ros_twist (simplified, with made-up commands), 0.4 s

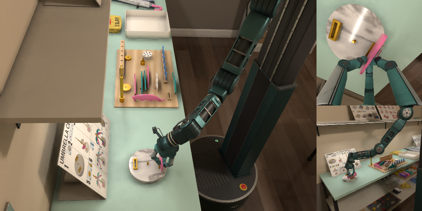R 549 245 70, 7 -3 -100, -97 24 -7, 2, tips 0 -13 153, 6 3 152, -6 4 151. Base. Camera 881 903 1183, -27 -64 -72, -94 32 7

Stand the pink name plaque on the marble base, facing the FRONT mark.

twist: {linear: {x: 0.000, y: 0.000, z: 0.000}, angular: {x: 0.00, y: 0.00, z: 0.00}}
gripper: {position: 0.000}
thumb: {thumb_x: 0.000, thumb_y: -0.047, thumb_z: 0.022}
index: {index_x: 0.044, index_y: 0.025, index_z: 0.032}
middle: {middle_x: -0.042, middle_y: 0.025, middle_z: 0.030}
cmd_vel: {linear: {x: 0.000, y: 0.000}, angular: {z: 0.000}}
